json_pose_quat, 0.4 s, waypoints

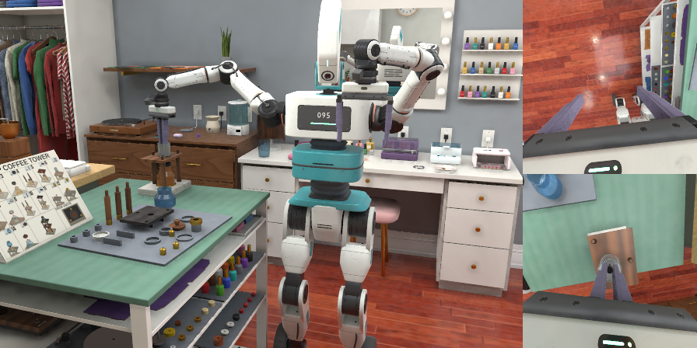R 65 -740 223, 1 0 -100, -34 -94 0, 13. L 497 195 375, 0 0 -100, 0 -100 0, 128. Base. Camera 1993 392 654, -91 -32 -25, -33 94 0
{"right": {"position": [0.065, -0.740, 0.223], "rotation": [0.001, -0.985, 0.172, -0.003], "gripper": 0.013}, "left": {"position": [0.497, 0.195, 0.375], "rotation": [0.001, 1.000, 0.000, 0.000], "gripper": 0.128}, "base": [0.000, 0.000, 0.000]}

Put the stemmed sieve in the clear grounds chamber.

{"right": {"position": [0.064, -0.740, 0.216], "gripper": 0.009}}
